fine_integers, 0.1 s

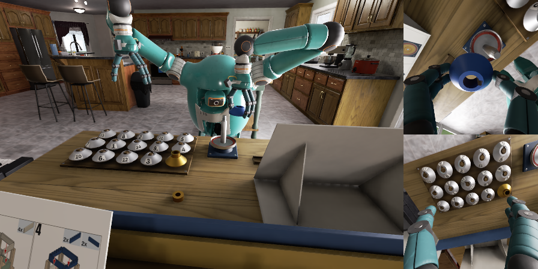R 492 -231 309, 0 0 -100, 0 100 0, 126, tips 0 -75 146, 12 74 147, -12 74 147. L 377 175 187, 2 1 -100, -63 -78 -2, 72, tips 0 46 146, 12 -43 146, -12 -43 147. Base. Camera 1119 260 423, -86 -28 -42, -31 95 0
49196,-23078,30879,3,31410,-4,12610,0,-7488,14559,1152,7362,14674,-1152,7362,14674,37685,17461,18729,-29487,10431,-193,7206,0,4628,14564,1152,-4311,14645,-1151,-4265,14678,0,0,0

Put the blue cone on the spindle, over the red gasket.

49191,-23085,30852,2,31415,-1,12610,0,-7487,14560,1151,7360,14675,-1151,7360,14675,37544,15980,19029,-28609,12876,-177,5725,0,3129,14462,1152,-3172,14559,-1151,-3047,14589,5,1,0
